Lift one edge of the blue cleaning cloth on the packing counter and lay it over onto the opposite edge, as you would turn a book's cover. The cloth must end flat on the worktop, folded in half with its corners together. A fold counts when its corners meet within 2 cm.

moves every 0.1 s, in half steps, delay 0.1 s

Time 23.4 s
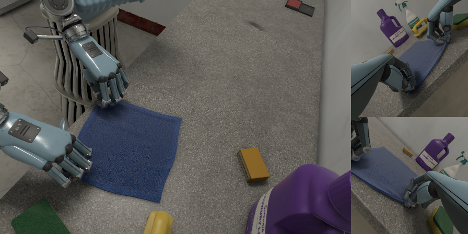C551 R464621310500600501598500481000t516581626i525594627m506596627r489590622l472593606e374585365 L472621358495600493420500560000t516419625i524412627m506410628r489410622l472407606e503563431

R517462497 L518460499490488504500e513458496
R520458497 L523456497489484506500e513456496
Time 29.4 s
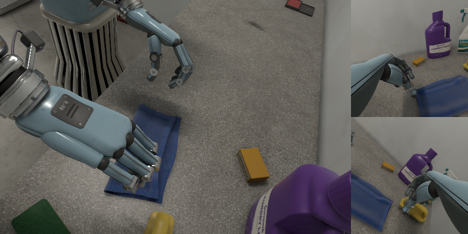C551 R493587297500600500598500480036t516563627i525615627m506615628r489616622l472618606e399567341 L510597353491590457402500520036t516437627i525385627m506385627r489384622l472382607e519544439

L507570462e470538479
L510570473e475542483
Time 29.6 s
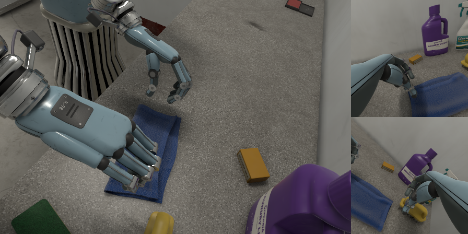C551 R493587297500600500598500480036t516563627i525615627m506615628r489616622l472618606e399567341 L510605348491590457402500520036t516437627i525385627m506385627r489384622l472382607e516549436

L511560486
L510548496
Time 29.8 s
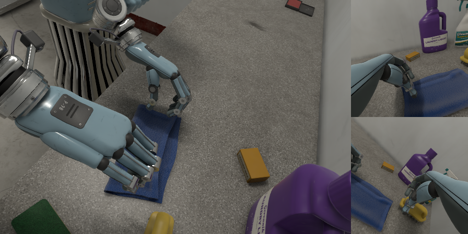C551 R493588297500600500598500480036t516563627i525615627m506615628r489616622l472618606e399567341 L511613345491590457402500520036t516437627i525385627m506385627r489384622l472382607e514553435

L508532500
L506520503
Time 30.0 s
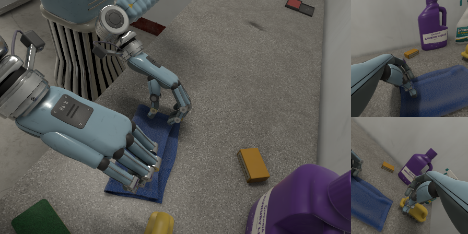C551 R493587297500600500598500480036t516563627i525615627m506615628r489616622l472618606e399567341 L512618345491590457402500521036t516437627i525385627m506385627r489384622l472382607e513555435

L508510503
L511504506
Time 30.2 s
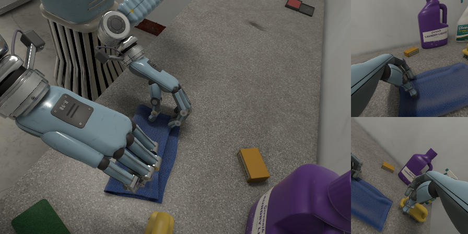C551 R493587297500600500598500480036t516563627i525615627m506615628r489616622l472618606e399567341 L513619345491590457402500520036t516437627i525385627m506385627r489384622l472382607e513556436

L513500507
L514498506
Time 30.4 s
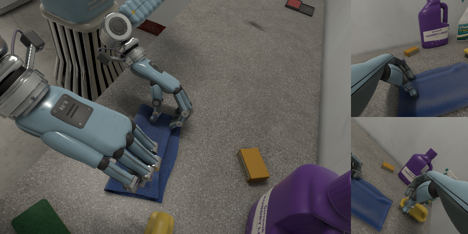C551 R493587297500600500598500480036t516563627i525615627m506615628r489616622l472618606e399567341 L514620345491590457402500521036t516437627i525385627m506385627r489384622l472382607e514556437

L513500504
L510500504r500499501
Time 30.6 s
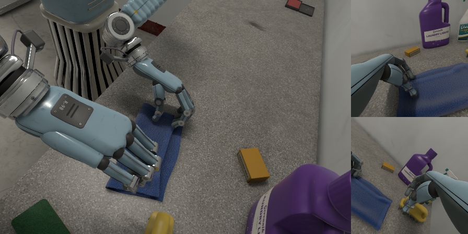C551 R493587297500600500598500480036t516563627i525615627m506615628r489616622l472618606e399567341 L516619346491590457402500520036t516437627i525385627m506385627r489384622l472382607e515556437

hold
hold
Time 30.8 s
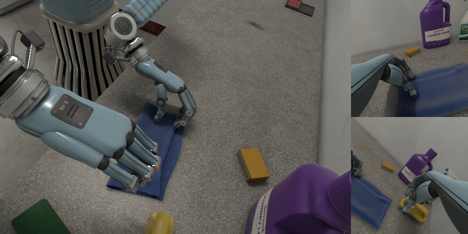C551 R493588297500600500598500480036t516563627i525615627m506615628r489616622l472618606e399567341 L517620346491590457402500520036t516437627i525385627m506385627r489384622l472382607e516556438

Lr499500500
hold
L501498501
L500488503
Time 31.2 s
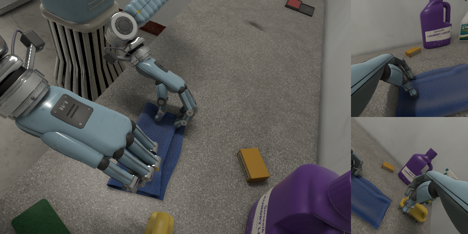C551 R493588297500600500598500480036t516563627i525615627m506615628r489616622l472618606e399567341 L517619346491590457402500520036t516437627i525385627m506385627r488384623l472382607e516556438

L500476506
L499460513e513470504
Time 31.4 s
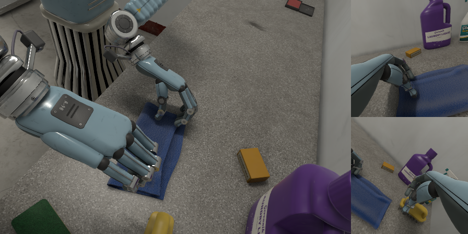C551 R493588297500600500598500480036t516563627i525615627m506615628r489616622l472618606e399567341 L517617347491590457402500520036t516437627i525385627m506385627r488384623l472382607e517555438

L496446521r501500500e518460510
L493436535e527458518
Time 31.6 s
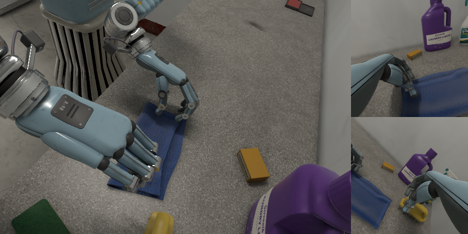C551 R493588297500600500598500480036t516563627i525615627m506615628r489616622l472618606e399567341 L516611349491590457402500520036t516437627i525385627m506385627r488384623l472382607e519550439

L490434549e532458527
L489442557e532462530
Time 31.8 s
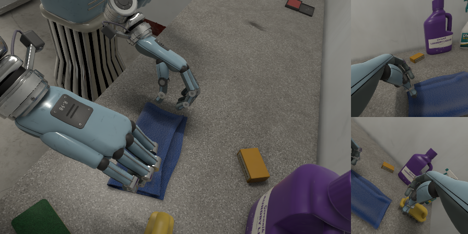C551 R493588297500600500598500480036t516563627i525615627m506615628r489616622l472618606e399567341 L515604354491590456402500520036t516437627i525385627m506385627r489384623l472382607e522546442

L489450557e528466528
L490462549
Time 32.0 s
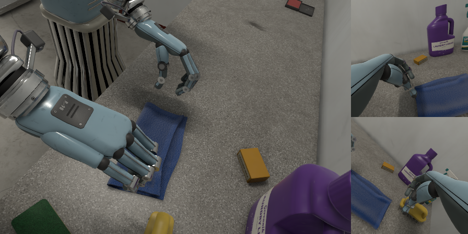C551 R493588297500600500598500480036t516563627i525615627m506615628r489616622l472618606e399568341 L514598360491589456402500520036t516437627i525385627m506385627r489384623l472382607e526542445

L493472538
L497486523
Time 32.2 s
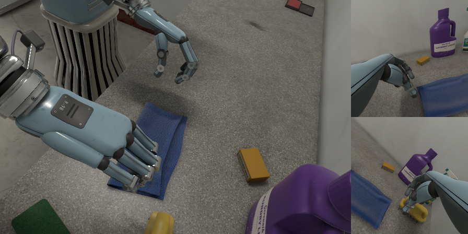C551 R493587297500600500598500480036t516563627i525615627m506615628r489616622l472618606e399568341 L513595364491589456402500520036t516437627i525385627m506385627r489384623l472382607e528540448

hold
hold
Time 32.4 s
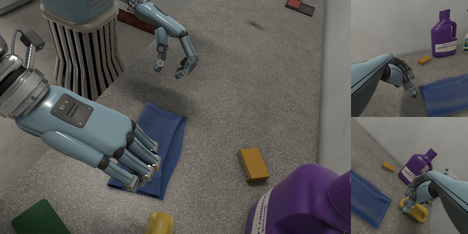C551 R493587297500600500598500480036t516563627i525615627m506615628r489616622l472618606e399568341 L513595365491590456402500520036t516437627i525385627m506385627r489384623l472382607e528540448

hold
L510506490503500500500
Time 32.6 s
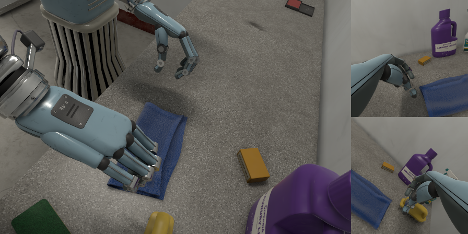C551 R493588297500600500598500480036t516563627i525615627m506615628r489616622l472618606e399568341 L513595365491590457402500520036t516437627i525385627m506385627r489384623l472382607e528540448

L520516477507500501500
L530528468508500503500
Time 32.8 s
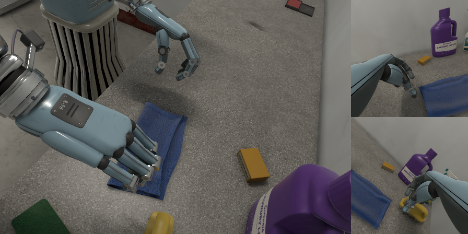C551 R493587297500600500598500480036t516563627i525615627m506615628r489616622l472618606e399568341 L515596363490591459402499520036t516437627i525385627m506385627r489384623l472382607e527540447

L535536462510500504500
L537544460510500504500e484518484
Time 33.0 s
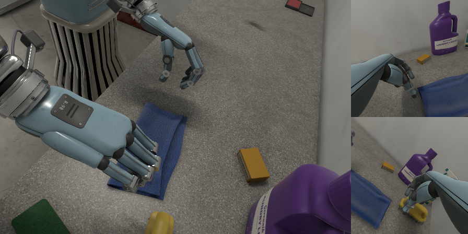C551 R493588297500600500598500480036t516563627i525615627m506615628r489616622l472618606e399568341 L519601359489592463402496520036t516437627i525385627m506385627r489384623l472382607e526543446

L533552462510502504500e480520480
L527556468511502503500
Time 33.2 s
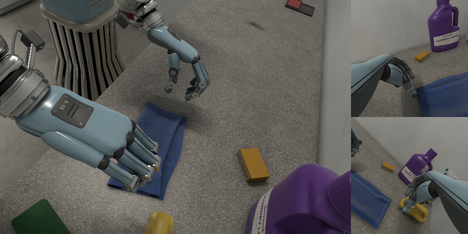C551 R493587297500600500598500480036t516563627i525615627m506615628r489616622l472618606e399567341 L523606354487593467402494521036t516437627i525385627m506385627r489384623l472382607e524545444

L518560476511500503500
L509552486
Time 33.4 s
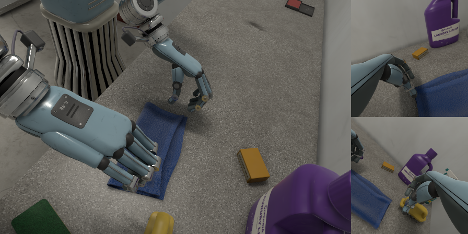C551 R493588297500600500598500480036t516563627i525615627m506615628r489616622l472618606e399567341 L525613352486595471402491520036t516437627i525385627m506385627r489384623l472382607e521548441

L499542496
L494528500
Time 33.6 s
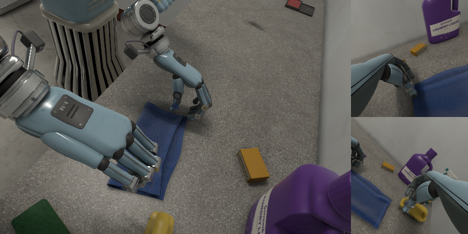C551 R493588297500600500598500480036t516563627i525615627m506615628r489616622l472618606e399567341 L525618351485595472402491520036t516437627i525385627m506385627r489384623l472382607e520552440

L493518501
hold
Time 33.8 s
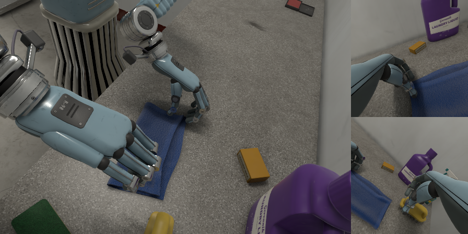C551 R493588297500600500598500480036t516563627i525615627m506615628r489616622l472618606e399567341 L524620351486595471402491520036t516437627i525385627m506385627r489384623l472382607e519553440

hold
hold
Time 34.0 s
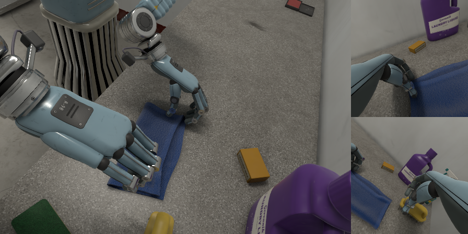C551 R493587297500600500598500480036t516563627i525615627m506615628r489616622l472618606e399567341 L524620351486595471402491520036t516437627i525385627m506385627r489384623l472382607e519553440

hold
Lt500495499i500505500m500505500r500505500l500505500
hold
Lt500495500i500505500m500505500r500505500
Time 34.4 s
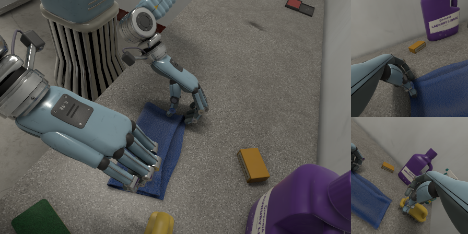C551 R493588297500600500598500480036t516563627i525615627m506615628r489616622l472618606e399567341 L524620351486595471402491520031t516435627i525387627m506387627r489386623l472384607e519553440

Lt500496501i500505500m500505500r500505500l500505500
Lt500496500i500505500m500505500r500505500l500505500
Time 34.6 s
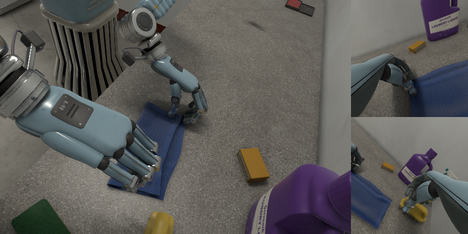C551 R493587297500600500598500480036t516563627i525615627m506615628r489616622l472618606e399567341 L524620351486595471402491520025t516432626i525390627m506390627r489389623l472387607e519553440

Lt500495499i500505500m500505500r500505500l500505500
Lt500497499i500505500m500505500r500505500l500505500
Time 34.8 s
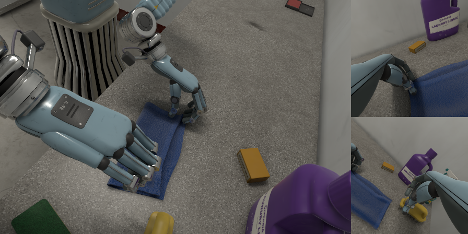C551 R493588297500600500598500480036t516563627i525615627m506615628r489616622l472618606e399567341 L524620351486595471402491520019t516429627i525393627m506393627r489393623l472390607e519553440

Li500505500m500505500r500505500l500505500
Li500505500m500505500r500505500l501505500
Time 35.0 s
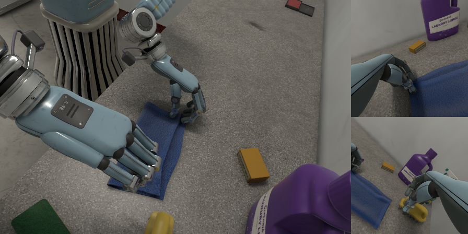C551 R493588297500600500598500480036t516563627i525615627m506615628r489616622l472618606e399567341 L524620351486595471402491520014t516427626i525396627m506396627r489396623l472393607e519553440

Li500505500m500505500r500505500l501505500
Lt500499500i500505500m500505500r500505500l500505500
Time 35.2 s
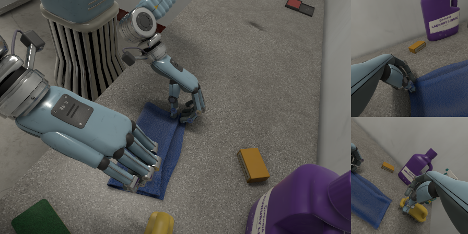C551 R493588297500600500598500480036t516563627i525615627m506615628r489616622l472618606e399567341 L524620351486595471402491520009t517425626i525399627m506399627r489399623l472396607e519553440

Lt500495500i500505500m500505500r500505500l500505500
Li500505500m500504500r500505500l500505500
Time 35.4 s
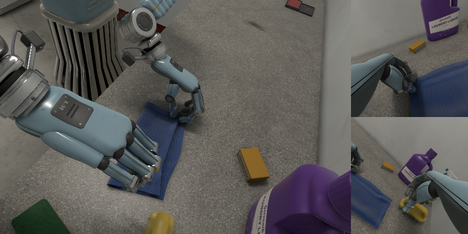C551 R493588297500600500598500480036t516563627i525615627m506615628r489616622l472618606e399567341 L524620351486595471402491520007t517425627i525403627m506403627r489402623l472400607e519553440

Lt500495499i500505500m500504500r500505500l500505500
Lt500503500i500506500m500504500r500505500l500505500
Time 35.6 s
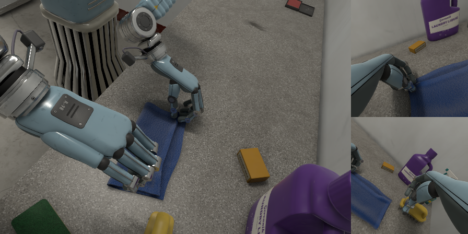C551 R493588297500600500598500480036t516563627i525615627m506615628r489616622l472618606e399567341 L524620351486595471402491520000t517422626i525405627m506405627r489405623l472403607e519553440

Lt500495499m500504500r500504500
Lm500504500
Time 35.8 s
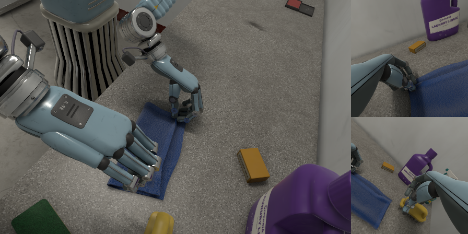C551 R493588297500600500598500480036t516563627i525615627m506615628r489616622l472618606e399567341 L524620351486595471402491520000t516423627i526408627m506407627r489408623l472406607e519553440

Lt499500500
Lt500496497i498506498m500505499
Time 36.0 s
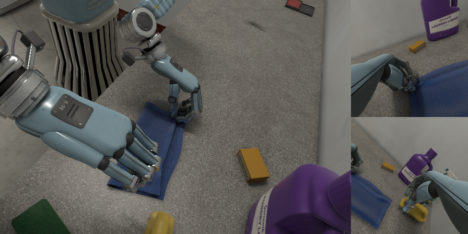C551 R493588297500600500598500480036t516563627i525615627m506615628r489616622l472618606e399567341 L524620351486595471402491520000t516422627i526409628m507408628r489409623l472407607e519553440

Lt501489495i497509497m500507498
Lt502483493i496511496m499507498
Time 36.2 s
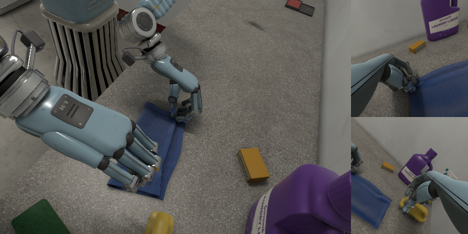C551 R493588297500600500598500480036t516563627i525615627m506615628r489616622l472618606e399567341 L524620351486595471402491520000t516424627i525410627m507410627r489410623l472407607e519553440

hold
hold
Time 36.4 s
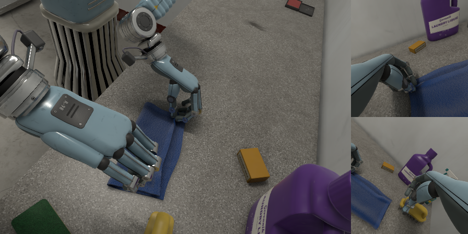C551 R493588297500600500598500480036t516563627i525615627m506615628r489616622l472618606e399567341 L524620351486595471402491520000t516422626i524410627m507410627r489410623l472407607e519553440

Lm500507497
Li498511495
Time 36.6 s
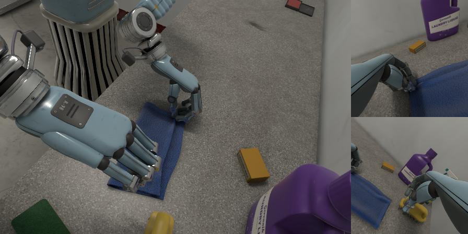C551 R493588297500600500598500480036t516563627i525615627m506615628r489616622l472618606e399567341 L524620351486595471402491520000t515421626i524410628m506410628r489410623l472407607e519553440

hold
hold
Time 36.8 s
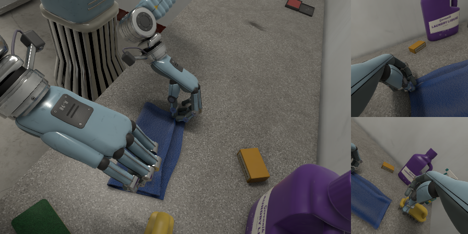C551 R493588297500600500598500480036t516563627i525615627m506615628r489616622l472618606e399567341 L524620351486595471402491520000t516421626i524410628m508409628r489410623l472407607e519553440

Lm498507497
hold
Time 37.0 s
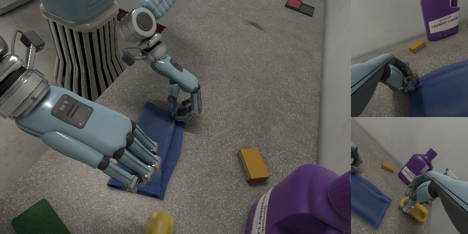C551 R493588297500600500598500480036t516563627i525615627m506615628r489616622l472618606e399567341 L524620351486595471402491520000t516421626i525410628m508409628r489410623l472407607e519553440

hold
hold
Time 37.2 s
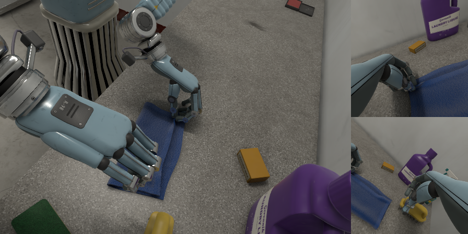C551 R493588297500600500598500480036t516563627i525615627m506615628r489616622l472618606e399567341 L524620351486595471402491520000t516421626i525410628m506409627r489410623l472407607e519553440

hold
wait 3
L501490501
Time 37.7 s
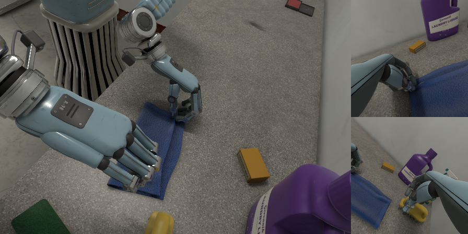C551 R493588297500600500598500480036t516563627i525615627m506615628r489616622l472618606e399567341 L524620351486595471402491520000t516421626i525410628m506409627r489410623l472407607e519553440

L503480503
L510476504
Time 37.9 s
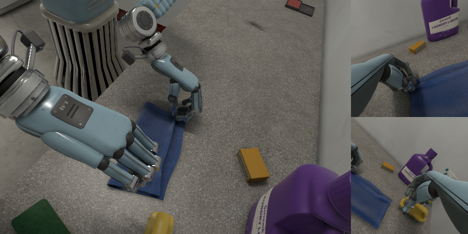C551 R493588297500600500598500480036t516563627i525615627m506615628r489616622l472618606e399567341 L524618351486595471402491520000t516421626i525410628m506409627r489410623l472407607e520552440

L516480507e511480508
L516494507
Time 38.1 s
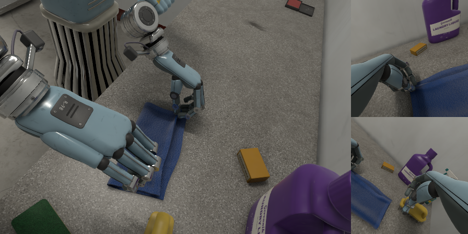C551 R493587297500600500598500480036t516563627i525615627m506615628r489616622l472618606e399567341 L526616352486595471402492520000t516421626i525410628m506409627r489410623l472407607e521550441

L516510507
L513520504
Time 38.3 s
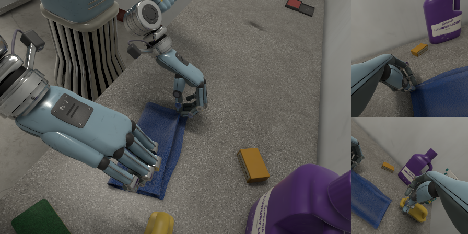C551 R493588297500600500598500480036t516563627i525615627m506615628r489616622l472618606e399567342 L528617352486595471402491520000t516421626i525410628m506409627r489410623l472407607e522550442

L507520501
L500512500
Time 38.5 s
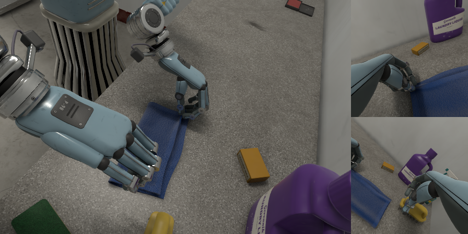C551 R493588297500600500598500480036t516563627i525615627m506615628r489616622l472618606e399567342 L529619352486595471402491520000t516421626i525410628m506409627r489410623l472407607e521552442

hold
hold
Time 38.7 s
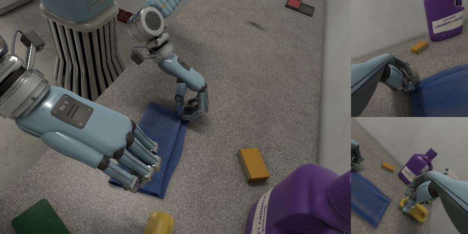C551 R493588297500600500598500480036t516563627i525615627m506615628r489616622l472618606e399567342 L529620352486595471402491520000t516421626i525410628m506409627r489410623l472407607e521552442

hold
Lt502488495i498508497m500504498r500498500l500498500
L501496501t501499500i500495500m501493500r499489501l499489501
Lt501510501i501482500m501480500r500483501l498481500
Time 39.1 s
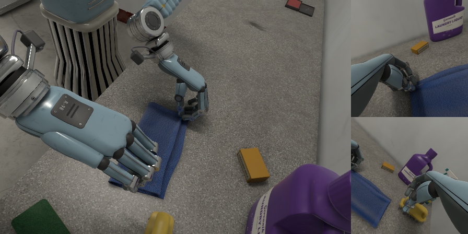C551 R493588297500600500598500480036t516563627i525615627m506615628r489616622l472618606e399567342 L529620352486595471402491520000t516421626i525409628m506408627r489407623l472404607e521552442

L499494501t501512501i501479500m500482500r500479500l500483500
L499488501t501512501i500479500m499484500l501487500
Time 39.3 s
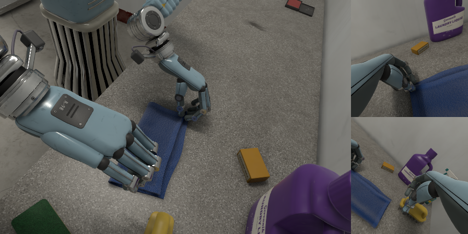C551 R493588297500600500598500480036t516563627i525615627m506615628r489616622l472618606e399567342 L529619352486595471402491520016t517427627i526395628m507394628r489393624l471390607e521552442

L499478501t500509501i499489499m499491499r500491499l502491499
L496460504t499506500
